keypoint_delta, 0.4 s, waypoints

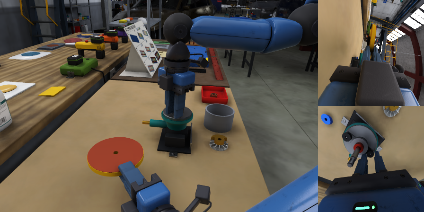R 48 295 561, 0 100 0, 65 0 -76, 24. L -60 321 342, -51 0 86, 0 -100 0, 10. Base. Camera 416, 1 44 90, 100 -1 0

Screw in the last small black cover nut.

R506500497487501473516501525 L500500500500509500500489500 B500500500
